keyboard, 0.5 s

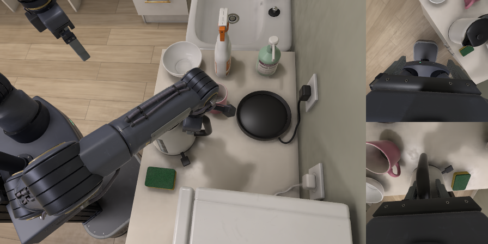R -71 702 277, -17 98 2, -13 0 -99, 44. L -345 472 426, 0 100 0, 61 0 -79, 110. Camera 840, -13 92 37, 99 14 0

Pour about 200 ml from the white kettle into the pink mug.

R> f2 w1 x40
